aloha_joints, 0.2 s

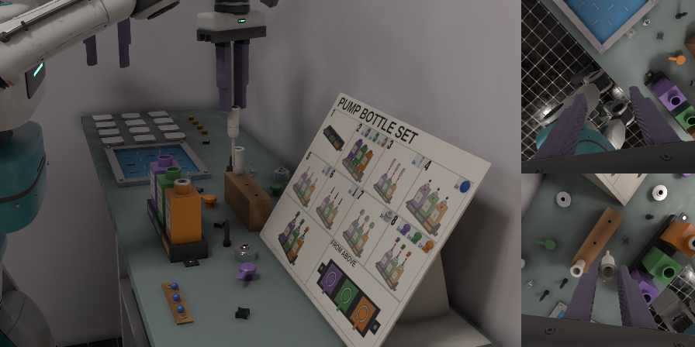R joints 116 -7 -100 57 -62 93 -62, 478 75 233, 1 0 -100, -82 -57 -1, 26. L joints 133 63 -86 130 -46 108 -40, 250 240 289, 0 0 -100, 91 -42 0, 59. Torso joints 328. Base. Camera 307 -1092 509, 18 93 -33, 98 -18 2
[2.328, 1.098, -1.496, 2.270, -0.795, 1.883, -0.695, 0.46, 2.028, -0.123, -1.740, 1.004, -1.078, 1.629, -1.079, 0.20, 0.328, 0.000, 0.000, 0.000]

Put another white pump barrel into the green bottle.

[2.328, 1.097, -1.496, 2.270, -0.796, 1.883, -0.695, 0.46, 2.110, -0.013, -1.722, 1.227, -1.013, 1.618, -0.970, 0.16, 0.328, 0.000, 0.000, 0.000]
